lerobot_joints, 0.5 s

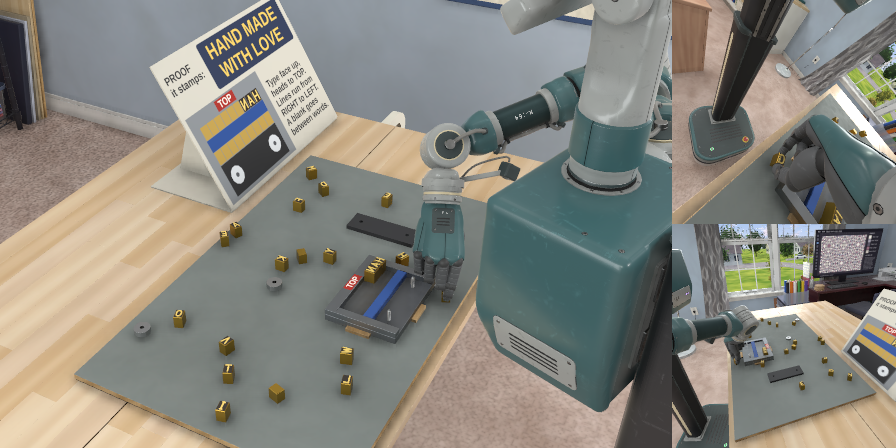R joints 82 61 -104 120 -66 65 98, 325 -126 39, 0 -1 -100, -65 76 -1, 5, tips 15 32 124, 16 61 125, 7 44 68, -10 40 60, -21 39 54. Torso joints 755. Camera -283 707 885, 59 -57 -58, -70 -72 0
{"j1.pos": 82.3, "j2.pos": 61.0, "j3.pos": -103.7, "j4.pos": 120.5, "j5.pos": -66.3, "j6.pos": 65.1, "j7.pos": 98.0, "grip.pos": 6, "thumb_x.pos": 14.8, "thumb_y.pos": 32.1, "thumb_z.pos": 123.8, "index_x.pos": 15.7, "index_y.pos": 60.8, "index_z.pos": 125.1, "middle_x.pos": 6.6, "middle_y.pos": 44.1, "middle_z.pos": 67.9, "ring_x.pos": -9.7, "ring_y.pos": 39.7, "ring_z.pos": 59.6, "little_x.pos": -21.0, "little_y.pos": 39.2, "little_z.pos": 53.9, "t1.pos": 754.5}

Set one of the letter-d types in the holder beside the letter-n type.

{"j1.pos": 89.6, "j2.pos": 50.1, "j3.pos": -101.6, "j4.pos": 113.3, "j5.pos": -57.2, "j6.pos": 79.3, "j7.pos": 86.1, "grip.pos": 0, "thumb_x.pos": 15.7, "thumb_y.pos": 38.8, "thumb_z.pos": 122.0, "index_x.pos": 16.7, "index_y.pos": 54.1, "index_z.pos": 123.1, "middle_x.pos": 6.7, "middle_y.pos": 44.2, "middle_z.pos": 64.4, "ring_x.pos": -9.6, "ring_y.pos": 41.3, "ring_z.pos": 57.9, "little_x.pos": -20.6, "little_y.pos": 40.0, "little_z.pos": 52.5, "t1.pos": 750.0}
